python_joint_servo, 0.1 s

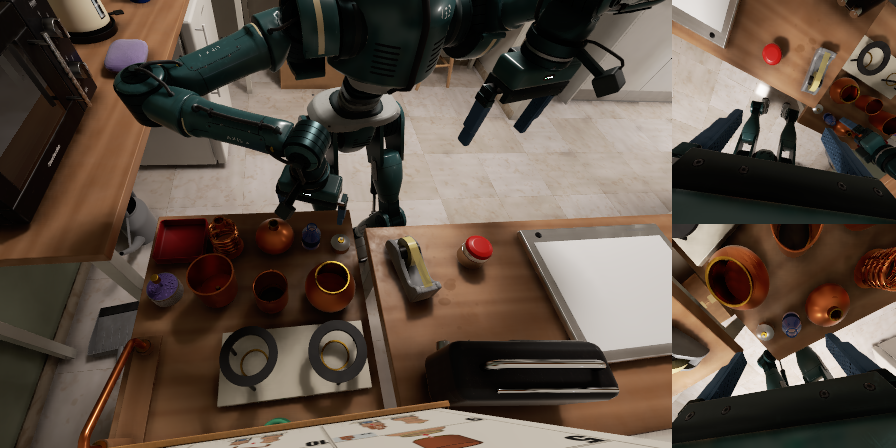R joints 54 76 -56 128 90 -91 86, 328 -287 187, -6 12 -99, -59 -80 -6, 110. L joints 122 11 -93 82 -59 97 -107, 416 -11 421, 0 0 -100, 0 -100 0, 110. Torso joints 404. Base. Camera 688 -442 732, -48 29 -83, 37 92 10
right.servo_j([0.947, 1.325, -0.981, 2.233, 1.571, -1.596, 1.499])
right.gripper.move(0.110)
left.servo_j([2.137, 0.185, -1.632, 1.436, -1.024, 1.688, -1.875])
left.gripper.move(0.110)
torso.move(0.404)
base.move(0.000, 0.000, 0.000)

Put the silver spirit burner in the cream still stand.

right.servo_j([1.067, 1.240, -1.124, 2.262, 1.511, -1.605, 1.576])
